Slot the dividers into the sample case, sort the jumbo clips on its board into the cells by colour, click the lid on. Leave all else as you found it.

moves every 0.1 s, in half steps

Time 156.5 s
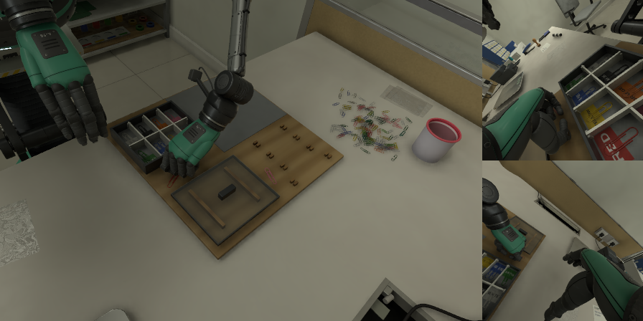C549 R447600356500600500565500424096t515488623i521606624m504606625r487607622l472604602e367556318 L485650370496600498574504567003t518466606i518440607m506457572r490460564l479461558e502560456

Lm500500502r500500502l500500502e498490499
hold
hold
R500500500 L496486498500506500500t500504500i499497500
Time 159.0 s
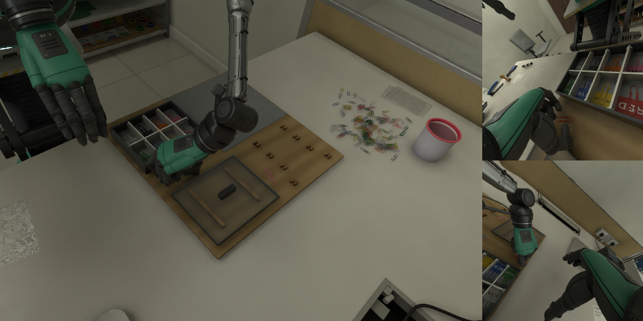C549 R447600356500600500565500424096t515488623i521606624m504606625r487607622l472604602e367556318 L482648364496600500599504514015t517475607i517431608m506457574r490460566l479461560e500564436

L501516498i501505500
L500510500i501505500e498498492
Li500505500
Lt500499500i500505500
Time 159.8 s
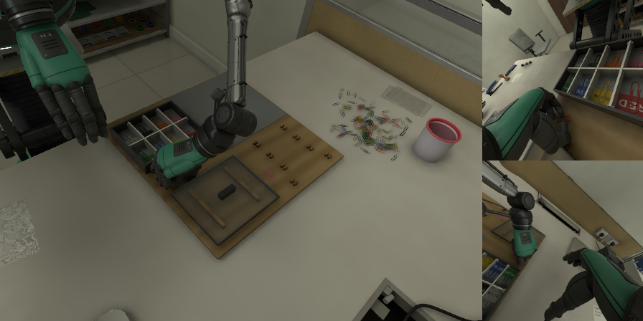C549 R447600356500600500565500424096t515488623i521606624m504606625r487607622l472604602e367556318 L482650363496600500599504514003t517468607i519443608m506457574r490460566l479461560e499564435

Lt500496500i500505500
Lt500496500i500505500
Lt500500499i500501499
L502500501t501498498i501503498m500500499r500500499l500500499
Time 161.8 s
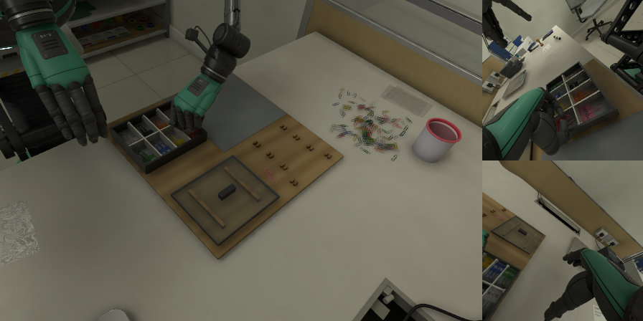C549 R447600356500600500565500424096t515488623i521606624m504606625r487607622l472604602e367556318 L485642396497600497566504575000t517466607i519447608m507456563r490459557l478458551e496564490

hold
hold
hold
hold
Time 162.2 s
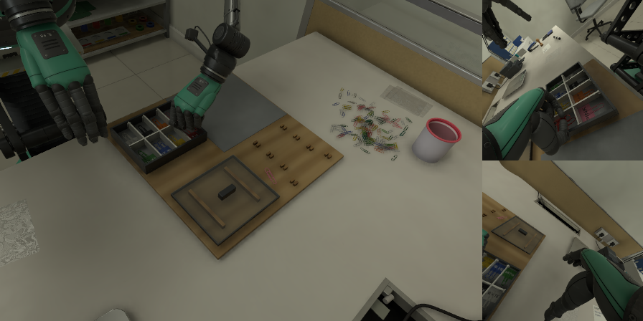C549 R447600356500600500565500424096t515488623i521606624m504606625r487607622l472604602e367556318 L484642396497600497566504575000t517466607i519446608m507455563r490457556l478458551e496564490

L500500500t501496498i501503498
L500502500t500501501i500501500
Lt500502501i500500499
L500498500t500503500i500498499
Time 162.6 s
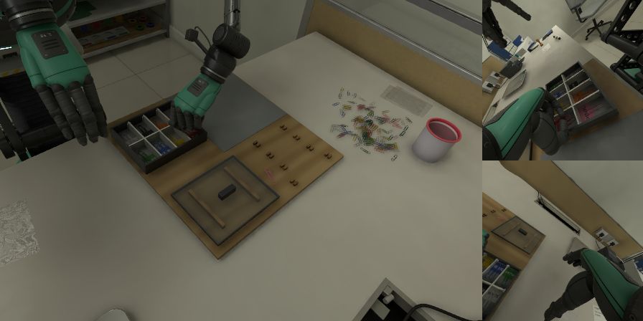C549 R447600356500600500565500424096t515488623i521606624m504606625r487607622l472604602e367556318 L484642396497600497566504575001t517466607i519446609m507455563r490457556l478458551e496564490

L500496500t500503500i500497499
L500492500t500506501i499491500m500501504r500501502l500501501
L500490500t500505500i499491500m500502507r500502506l500502505
L500486500500498500500t500502499m500502508r500501505l500501504
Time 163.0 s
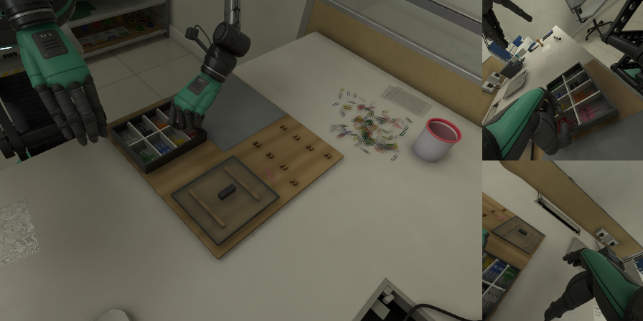C549 R447600356500600500565500424096t515488623i521606624m504606625r487607622l472604602e367556318 L485641396498600497566504575010t517472607i518438608m507456567r490458558l478460552e496564490

L505490498500494500500t500499499m500500506r500501503l501501506
L515492492500486500500m500500504r500500502
L542490481500466500500r500500502l501501504
L566486469500446500500m499500502r500500502l500500502
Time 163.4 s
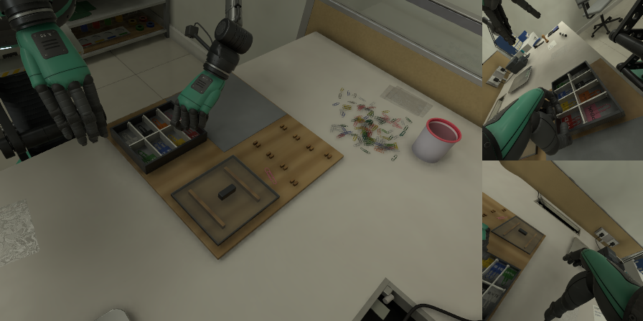C549 R447600356500600500565500424096t515488623i521606624m504606625r487607622l472604602e367556318 L487639395498600497561504579010t517471606i518435608m507457573r490459562l479461558e495564491

L584490461500430500500r500500502
L591494457500422500500r500500502l500500501e506462476
L593500457500418500500e510444456
L591504456498420499500e510422430
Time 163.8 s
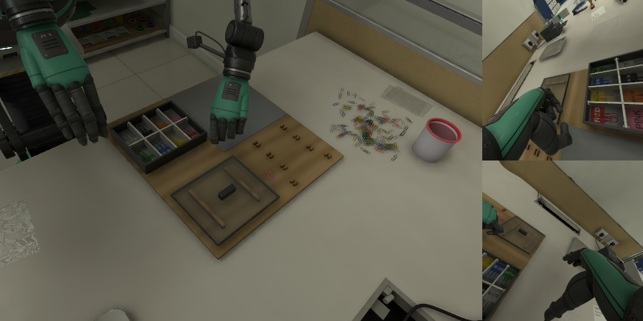C549 R447600356500600500565500424096t515488623i521606624m504606625r487607622l472604602e367556318 L506638386498600497510503599010t517471606i518435608m506457574r490459565l478461560e496557486

L581508459499432497500r500501501e506410408
L567510468499444497500e499416404
L559510470499450497500e500452423
L558518472498450499500e508496446
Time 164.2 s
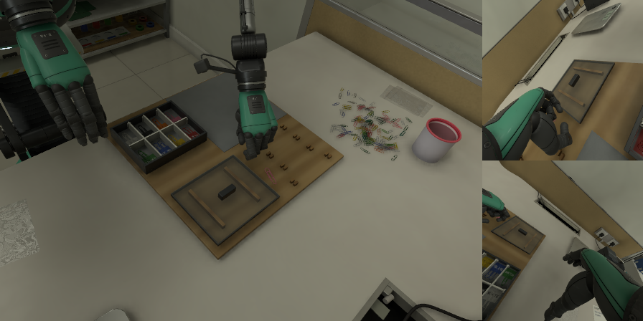C549 R447600356500600500565500424096t515488623i521606624m504606625r487607622l472604602e367556318 L520640379500600497468503595010t517471606i518435608m506457574r490460566l478461560e497543470

L563528470498448499500e519536460
L552534478499458497500
L532534487501474498500
L512522495501488498500
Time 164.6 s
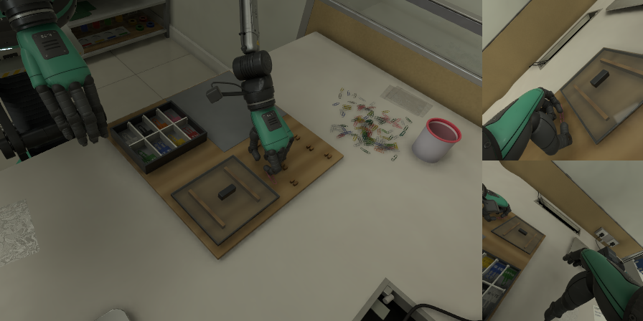C549 R447600356500600500565500424096t515488623i521606624m504606625r487607622l472604602e367556318 L529646374501600497444503583010t517471606i518435608m506457574r490460566l478461560e500549463

L503510499
hold
hold
hold
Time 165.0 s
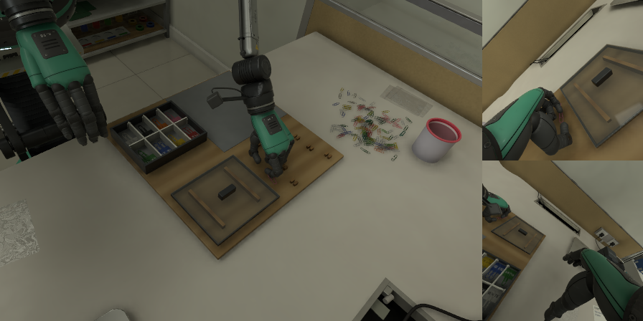C549 R447600356500600500565500424096t515488623i521606624m504606625r487607622l472604602e367556318 L530648374501600497442503581010t517471606i518435608m506457574r490460566l478461560e500551462

L500512500500498500500t500497500i500503500
L500520500500494500500t500497499i500503499l500500499
L499518502t500498500i500502500l501500500
L502508501i500501499
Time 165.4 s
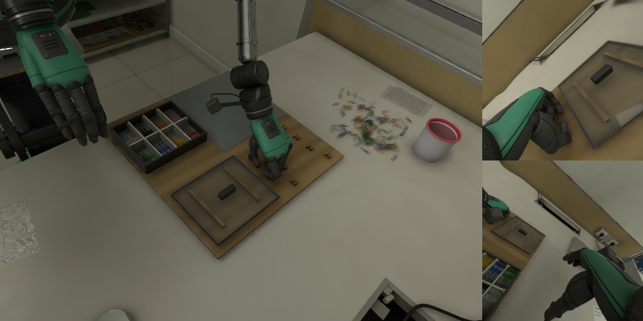C549 R447600356500600500565500424096t515488623i521606624m504606625r487607622l472604602e367556318 L530651374501600497439503580006t517469606i518437608m506457574r490460566l479461559e501553462

L508502502t501498499i501503499m500500498r500500499l500500499
L516502504t501495498i501506498m501500497r500500497l500500497
L526502507i501506498m501500497l501500497
L528500508t499501501i499498501m500500502r500500502l500500501
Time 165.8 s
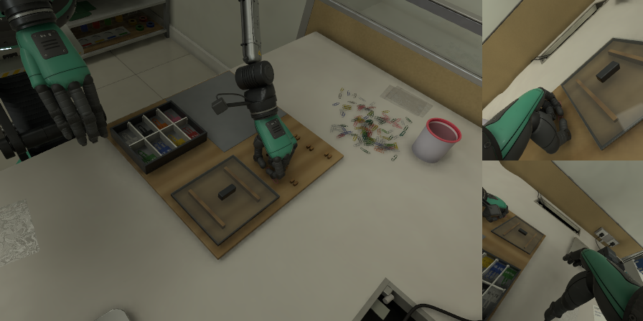C549 R447600356500600500565500424096t515488623i521606624m504606625r487607622l472604602e367556318 L533651375501600497440503580000t518464604i519443605m507457571r490460563l479461557e501553461

L526500507t499503502i498495503m500500502r500500502l500500502
L518498505i498493504r500500502
L508490502m500499501r500500501l500500501
L500484500i499496502
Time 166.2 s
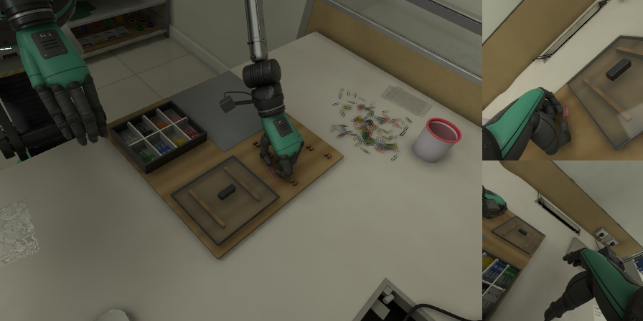C549 R447600356500600500565500424096t515488623i521606624m504606625r487607622l472604602e367556318 L536650375501600497439503580006t517468606i518437609m506456574r490460566l479461559e501552461

L498486499
Li500501499
L499498502i500502499
hold
hold
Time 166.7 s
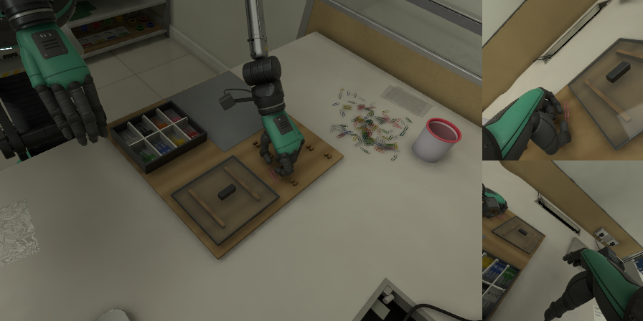C549 R447600356500600500565500424096t515488623i521606624m504606625r487607622l472604602e367556318 L536649375501600497440503580006t517468606i518437608m506456574r490460566l478461560e500550461

L501492498500486500500t500507501i499495499
L505488496500468500500t500507500i499494500
L508486493500444500500
L509490491500424500500
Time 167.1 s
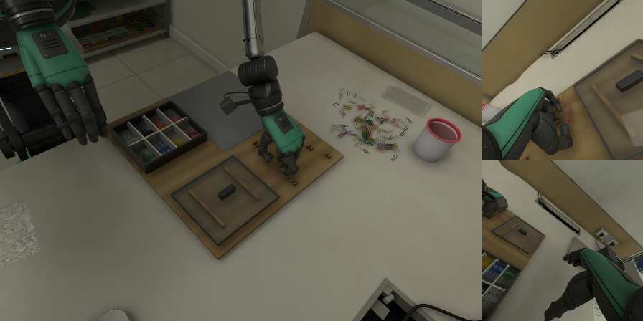C549 R447600356500600500565500424096t515488623i521606624m504606625r487607622l472604602e367556318 L537647375501600498425502566015t517474607i517432608m506456574r490460566l478461560e501551460

L511492488498410499500t500501500i500499500
L514496487498406499500
L511502488500410500500
L510504490503422499500
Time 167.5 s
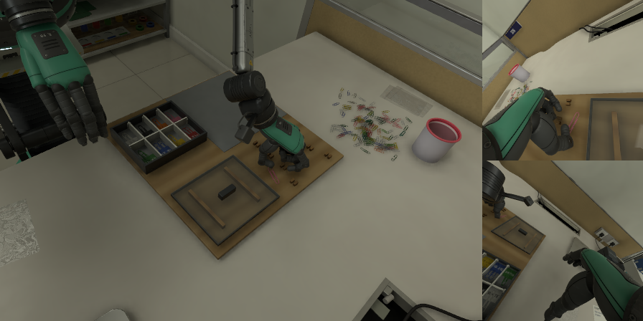C549 R447600356500600500565500424096t515488623i521606624m504606625r487607622l472604602e367556318 L540646373502600499400502509016t517475607i517431608m506456574r490460566l478461560e500553447

L506508492503446499500
L505508496500468500500
L500508500500486500500
hold
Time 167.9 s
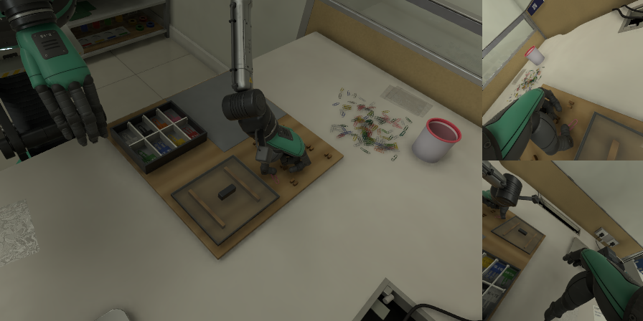C549 R447600356500600500565500424096t515488623i521606624m504606625r487607622l472604602e367556318 L541648372503600500402503482016t517475607i517431608m506456574r490460566l478461560e499555438

hold
hold
L501482503
L500466509499500502500
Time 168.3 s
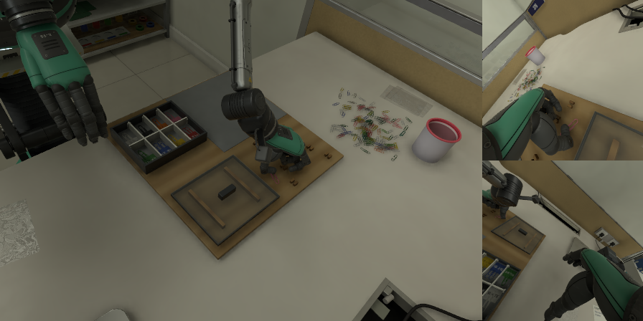C549 R447600356500600500565500424096t515488623i521606624m504606625r487607622l472604602e367556318 L541646372503600501402503482016t517475607i517431608m506456574r490460566l478461560e499555438

L497448523498500504500
L492444536499500506500
L493452535
L496468525500500504500
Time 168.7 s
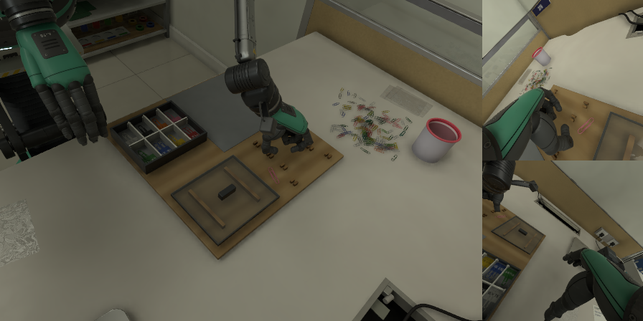C549 R447600357500600500565500424096t515488623i521606624m504606625r487607622l472604602e367556318 L540636378500600500402500482016t517475607i517431608m506456574r490460566l478461560e499549447

L498486512
L500494504
hold
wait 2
L495512493501510498500
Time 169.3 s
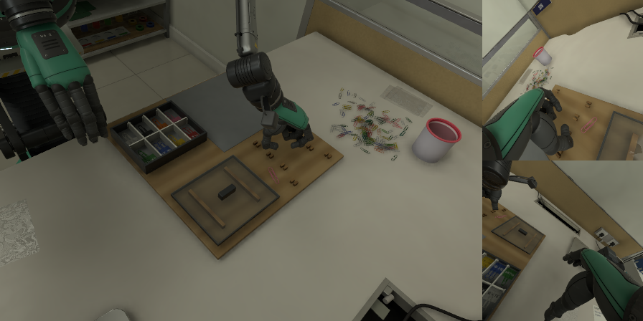C549 R447600356500600500565500424096t515488623i521606624m504606625r487607622l472604602e367556318 L540635379499600500402499482016t517475607i517431608m506456574r490460566l478461560e499548449

L491526484502522496500
L485546474500536496500
L485556469498540495500
L486552475500534496500
